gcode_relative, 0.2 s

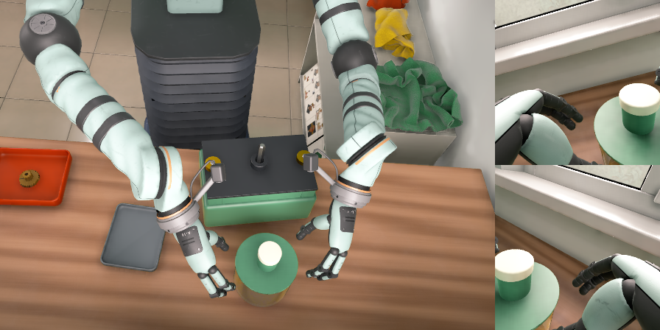R 717 9 99, 1 50 -87, 100 0 1, 55, tips 13 5 105, 18 73 105, 4 73 105. L 708 150 98, 6 -49 -87, -99 -12 0, 55, tips 13 -5 105, 18 -73 106, 3 -73 106. Base. Camera 957 -41 791, -53 13 -84, 12 99 8

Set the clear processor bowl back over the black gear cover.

T1 G91 G1 X-0.3 Y9.1 Z-26.4 A0.0 B0.0 C0.0 S55.3
T2 G91 G1 X1.5 Y-7.9 Z-25.5 A0.0 B0.1 C0.5 S55.3
